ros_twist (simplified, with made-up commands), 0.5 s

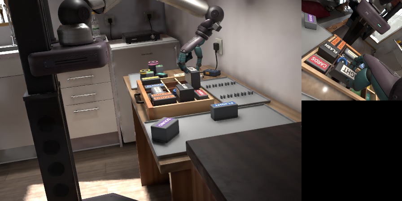R 497 33 895, 0 -1 -100, -100 6 0, 32, tips 15 23 124, 23 70 125, 6 70 125, -10 43 56, -22 41 51. Base. Camera 68 -1181 1195, 19 93 -31, 97 -23 -10

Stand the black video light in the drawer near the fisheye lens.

twist: {linear: {x: -0.001, y: -0.001, z: 0.000}, angular: {x: 0.01, y: -0.01, z: -0.02}}
gripper: {position: 0.017}
thumb: {thumb_x: 0.000, thumb_y: 0.000, thumb_z: 0.000}
index: {index_x: 0.000, index_y: 0.000, index_z: 0.000}
middle: {middle_x: 0.000, middle_y: 0.000, middle_z: 0.000}
ring: {ring_x: 0.000, ring_y: 0.000, ring_z: 0.000}
little: {little_x: 0.000, little_y: 0.000, little_z: 0.000}
cmd_vel: {linear: {x: 0.000, y: 0.000}, angular: {z: 0.000}}
